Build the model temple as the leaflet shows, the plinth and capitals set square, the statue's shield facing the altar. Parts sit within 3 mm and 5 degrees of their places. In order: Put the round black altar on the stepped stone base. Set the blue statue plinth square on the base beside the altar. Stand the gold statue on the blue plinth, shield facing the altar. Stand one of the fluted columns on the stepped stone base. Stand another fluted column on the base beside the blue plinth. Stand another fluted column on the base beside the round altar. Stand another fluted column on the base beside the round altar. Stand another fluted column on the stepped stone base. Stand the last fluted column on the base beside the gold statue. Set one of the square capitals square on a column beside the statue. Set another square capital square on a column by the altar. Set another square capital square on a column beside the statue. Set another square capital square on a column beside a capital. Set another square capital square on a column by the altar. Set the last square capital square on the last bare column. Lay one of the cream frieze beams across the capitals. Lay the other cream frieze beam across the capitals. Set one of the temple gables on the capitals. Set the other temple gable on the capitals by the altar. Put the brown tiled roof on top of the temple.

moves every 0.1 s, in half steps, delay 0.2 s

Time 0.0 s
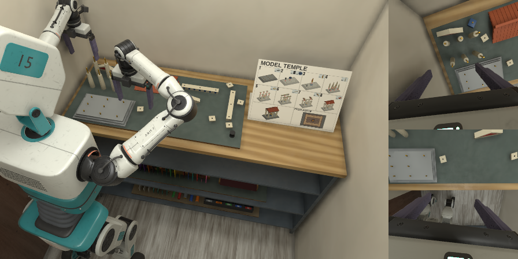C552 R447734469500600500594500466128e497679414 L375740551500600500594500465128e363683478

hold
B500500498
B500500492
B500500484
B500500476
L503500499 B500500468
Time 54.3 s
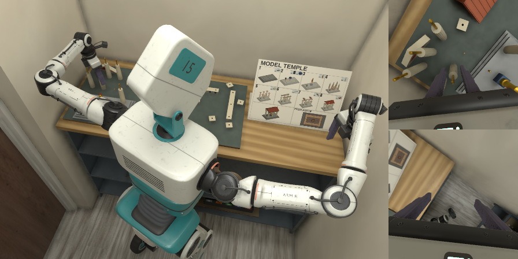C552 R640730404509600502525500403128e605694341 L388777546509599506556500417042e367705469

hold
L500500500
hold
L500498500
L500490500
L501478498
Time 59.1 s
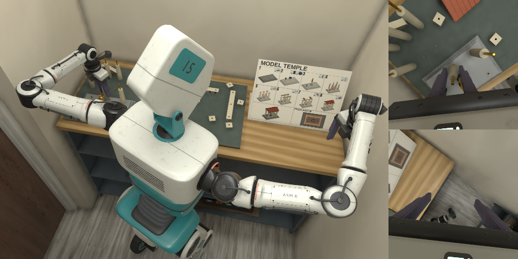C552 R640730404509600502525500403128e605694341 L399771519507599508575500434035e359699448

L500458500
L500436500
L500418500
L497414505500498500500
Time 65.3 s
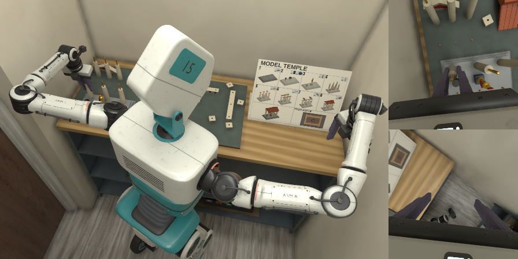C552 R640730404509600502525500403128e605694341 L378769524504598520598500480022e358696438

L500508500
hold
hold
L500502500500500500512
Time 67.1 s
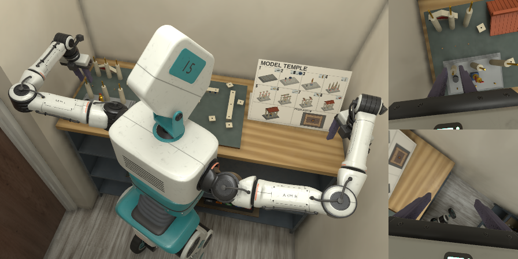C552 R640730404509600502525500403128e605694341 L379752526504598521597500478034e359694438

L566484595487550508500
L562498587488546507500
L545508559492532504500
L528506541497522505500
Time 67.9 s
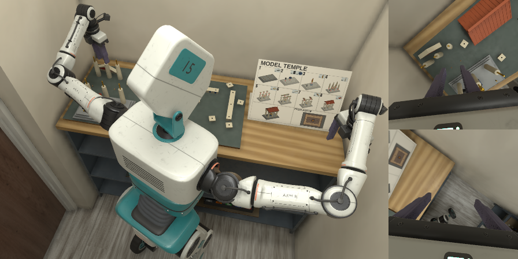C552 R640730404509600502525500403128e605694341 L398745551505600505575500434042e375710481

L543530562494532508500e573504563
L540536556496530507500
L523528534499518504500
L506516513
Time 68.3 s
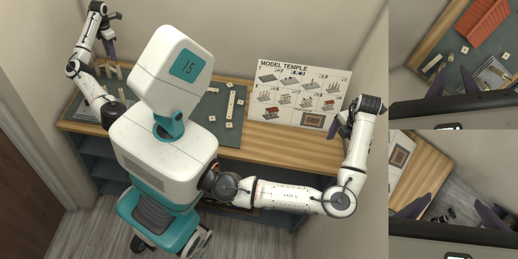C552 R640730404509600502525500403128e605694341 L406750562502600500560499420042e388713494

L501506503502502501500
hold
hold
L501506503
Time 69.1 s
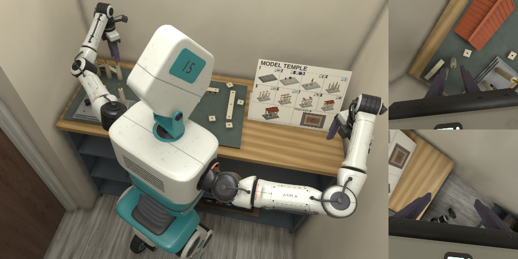C552 R640730404509600502525500403128e605694341 L408755565500600500555500417042e393714497

L500568500
L500566500
L500560500
L500542500
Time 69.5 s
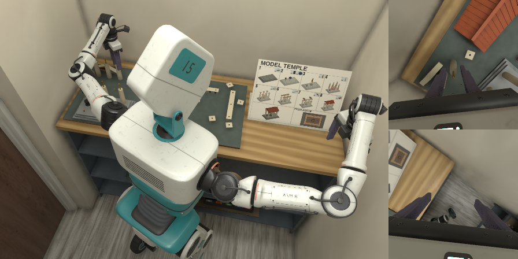C552 R640730404509600502525500403128e605694341 L408770565500600500555500417042e390718494

L500522500500500500470
L500508500
hold
hold
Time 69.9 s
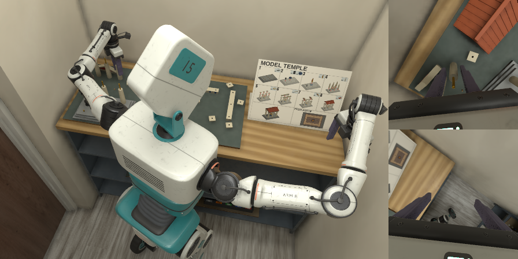C552 R640730404509600502525500403128e605694341 L408777565500600500555500417042e388720493

hold
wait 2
L500494500
L498482499
L496456492503500499500
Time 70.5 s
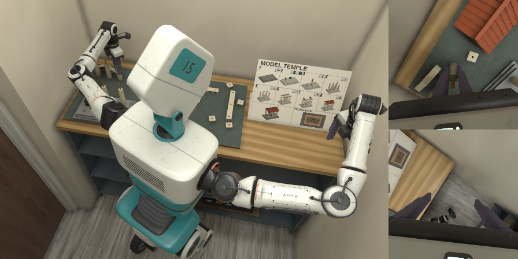C552 R640730404509600502525500403128e605694341 L408777565500600500555500417022e388720493

L491430482505500496500
L481408461511500495500
L468396440513500494500
L460390427514500493500
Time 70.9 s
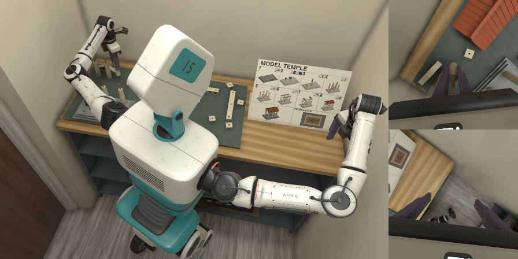C552 R640730404509600502525500403128e605694341 L406766563501600503555502417022e385717491

L458390419516500491500e430444410
L457396416512500493500
L456410415508500496500
L456436415e465458412
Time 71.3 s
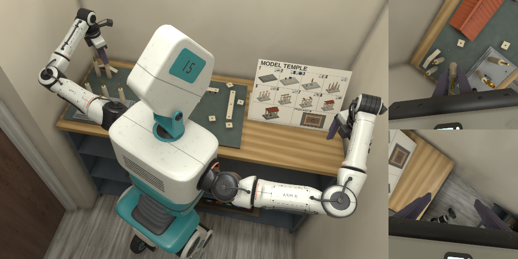C552 R640730404509600502525500403128e605694341 L398742546505599516556511418022e369706474

L455462412e471444399
L454484411493500500500e482438397
L455502410489500502500e489458408
L455524410485500504500e493480423
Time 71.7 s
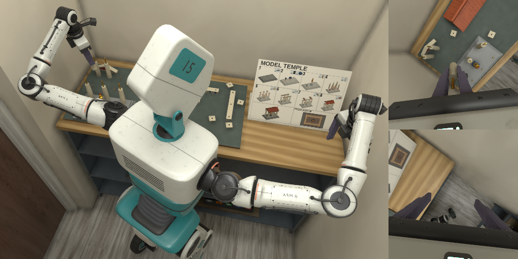C552 R640730404509600502525500403128e605694341 L388730528506598518556512418022e361696454

L454546411482500505500e495496429
L458568419481500507500e495508439
L465586433484500506500e497510450
L477596456488500504500e497514464
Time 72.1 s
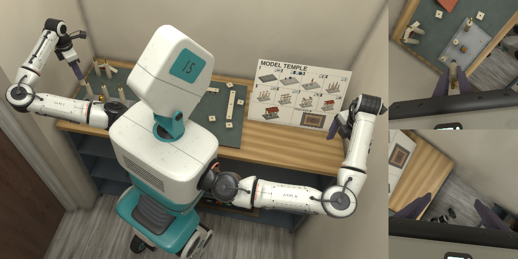C552 R640730404509600502525500403128e605694341 L378738508503600507556504417022e359691435

L487594477493500503500e494526479
L496582492e494528494
L499566497
L501540498
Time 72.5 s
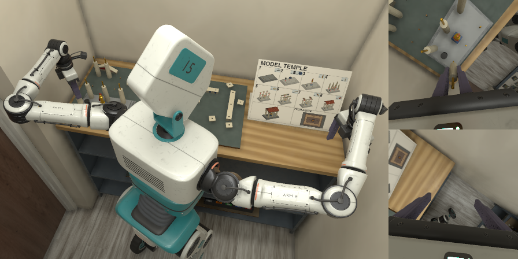C552 R640730404509600502525500403128e605694341 L373758500500600500555500417022e358695427

L500518500
L500506500
hold
hold
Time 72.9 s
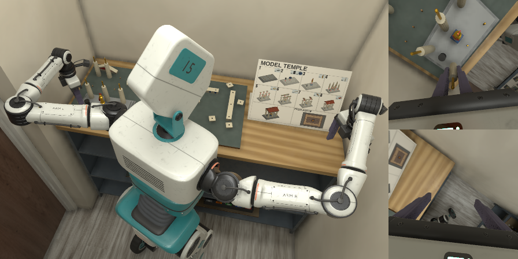C552 R640730404509600502525500403128e605694341 L373766500500600500555500417022e358697426

hold
L499502502
L499506502
L501508503
L502508501502500501500
L500508500
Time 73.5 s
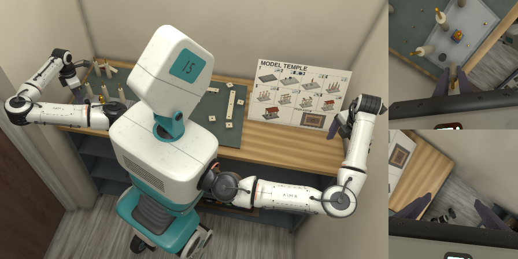C552 R640730404509600502525500403128e605694341 L373767500500600500555500417022e358697426

L498508499
L500508500
L500510500
L500510500
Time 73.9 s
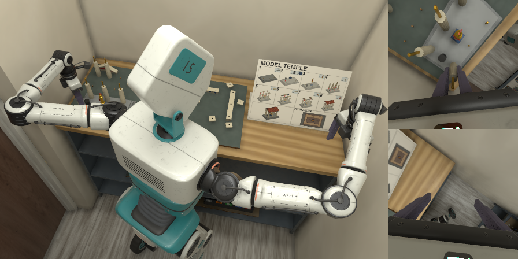C552 R640730404509600502525500403128e605694341 L373769500500600501555501417022e358697426

L500512500
L502510501
L502508501
hold
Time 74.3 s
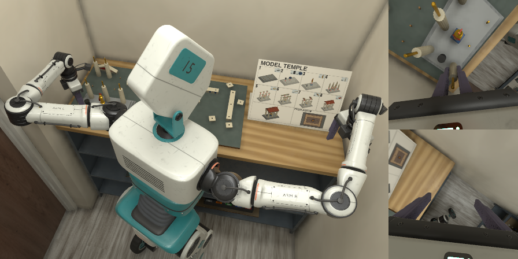C552 R640730404509600502525500403128e605694341 L373771500500600501555501417022e358698426

L500504500
hold
hold
L500500500
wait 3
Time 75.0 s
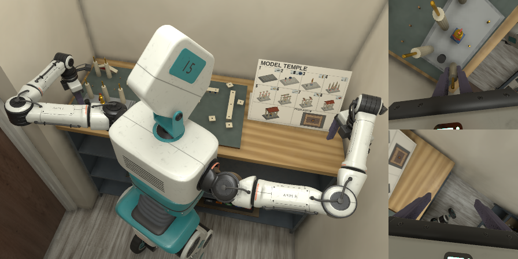C552 R640730404509600502525500403128e605694341 L373772500499600501555501417022e358698426

L500500500500500500512
hold
hold
hold
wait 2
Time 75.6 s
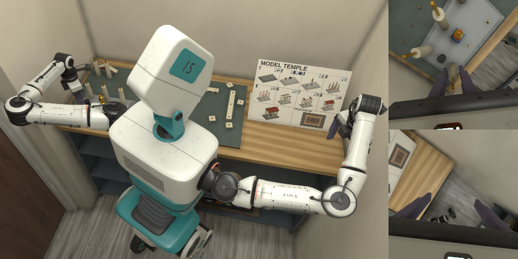C552 R640730404509600502525500403128e605694341 L373772500499600501555501417034e358698426

L500498500
L500494500
L500478500
L499450502
L501424503
L501406510501498498500
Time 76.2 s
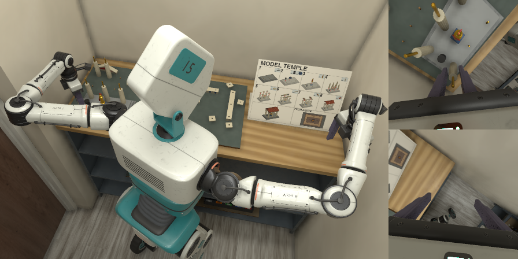C552 R640730404509600502525500403128e605694341 L373769500499600501555501417034e358697426

L502404530503490495500
L505416564507480490500
L508440599509470487508
L510468625514462483500e505510590
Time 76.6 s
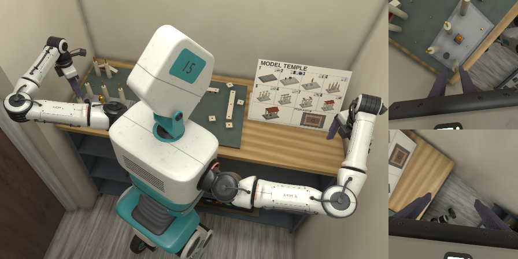C552 R640730404509600502525500403128e605694341 L374750503501600503558501419034e359694428

L511488638518458483500e508524589
L508496643520456484500e514522584
L507502644522456486500e518522577
L507512644525456488500
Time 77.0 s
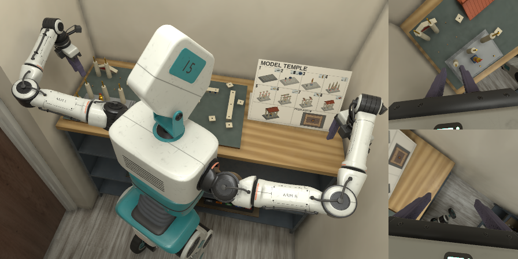C552 R640730404509600502525500403128e605694341 L376741528511599513577500437042e360695447

L506524639524456492500
L503540625523460494500
L501546599519470496500
L500536560513482499500
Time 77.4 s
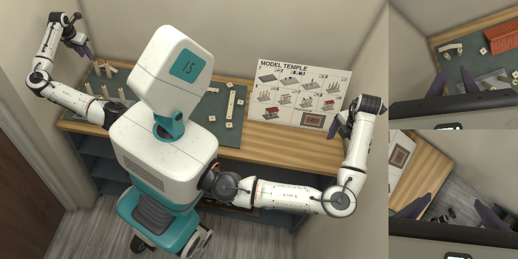C552 R640730404509600502525500403128e605694341 L377744558513594532594500465042e364701464

L499520531507490500500
L499508512
hold
hold
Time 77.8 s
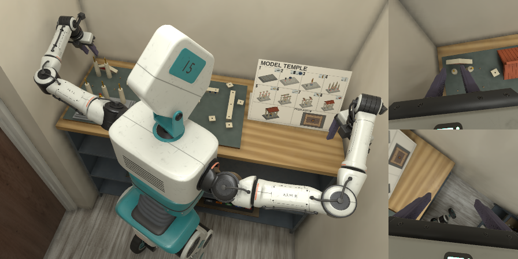C552 R640730404509600502525500403128e605694341 L377751572509590542598500480042e367704470

L500508500
L502516501
L502536501
L502554501
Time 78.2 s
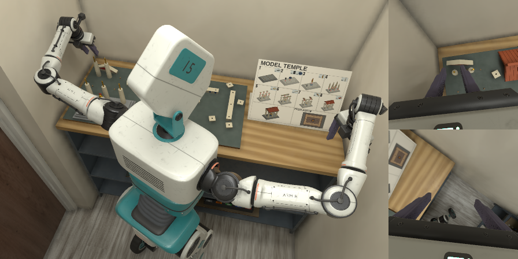C552 R640730404509600502525500403128e605694341 L377752573509590543598500480042e367704470

L500566500
L500568500
L498568499
L500562500
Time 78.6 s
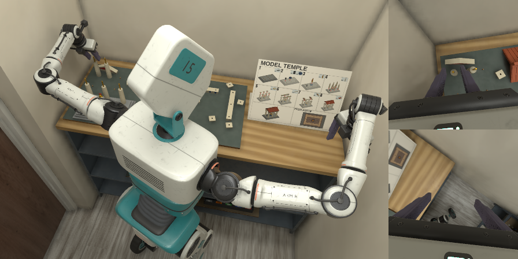C552 R640730404509600502525500403128e605694341 L378763573508590543598500480042e367704469

L500542500
L500522500500500500470
L500508500
hold
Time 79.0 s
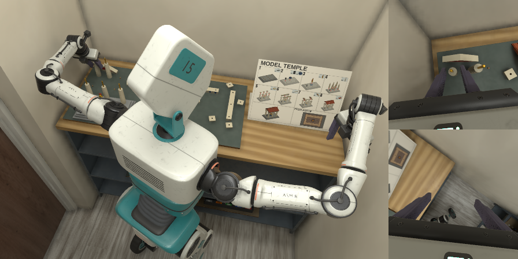C552 R640730404509600502525500403128e605694341 L377775573509590543598500480042e367704470

hold
hold
hold
hold
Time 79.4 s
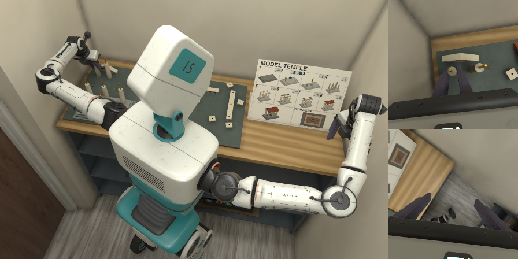C552 R640730404509600502525500403128e605694341 L377776573509590543598500480022e367704470

L500496500
L500488500
L501468498
L503448495501502498500
L509430482500510500500
L516416465500520500500
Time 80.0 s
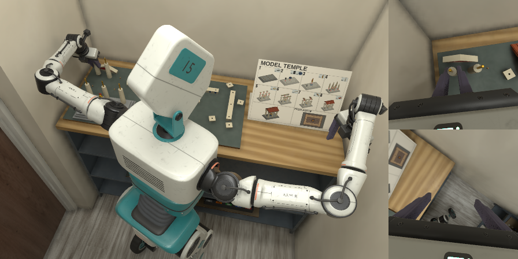C552 R640730404509600502525500403128e605694341 L378772573509590543598500480022e367704469

L530408441500534500500
L542406420500546500500e479482445
L549406405500554500500e481490446
L551408399498558499500
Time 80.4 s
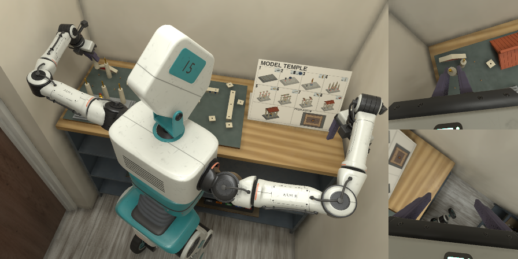C552 R640730404509600502525500403128e605694341 L383753563516590541592501461022e364700462

L552416397497558498500
L553430396497558498500
L553452396498560499500
L551472395498560499500
